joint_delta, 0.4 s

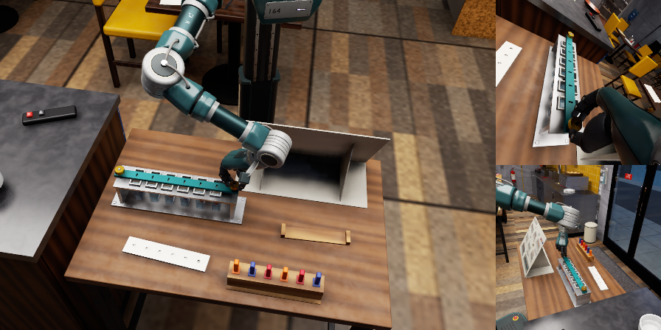R joints 69 35 -100 89 -100 104 14, 436 -186 130, 1 0 -100, -70 -71 0, 20, tips 14 29 124, 24 63 125, 6 64 125, -10 41 56, -22 42 51. Torso joints 881. Base. Camera 1197 -329 1099, -64 15 -75, 19 98 4

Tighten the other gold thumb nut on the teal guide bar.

R441560616411696410839485t503520494i498491497m500490496r499501499l501499500 T501 B500500500
